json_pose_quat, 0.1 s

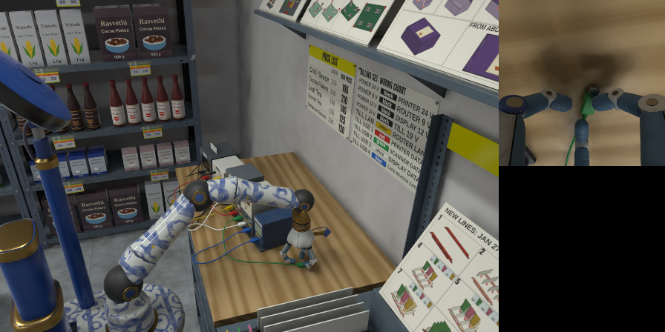R 629 -74 861, 1 0 -100, -74 -67 0, 29, tips 0 -22 133, 20 11 132, -20 11 132. Base. Camera 27 -955 1790, 38 80 -46, 90 -44 -2
{"arm": {"position": [0.629, -0.074, 0.861], "rotation": [0.001, -0.915, 0.404, -0.005], "gripper": 0.029, "thumb": [0.000, -0.022, 0.133], "index": [0.020, 0.011, 0.132], "middle": [-0.020, 0.011, 0.132]}, "base": [0.000, 0.000, 0.000]}

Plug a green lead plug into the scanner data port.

{"arm": {"position": [0.627, -0.075, 0.860], "rotation": [-0.002, -0.935, 0.355, -0.008], "gripper": 0.028, "index": [0.019, 0.011, 0.132], "middle": [-0.019, 0.011, 0.132]}}
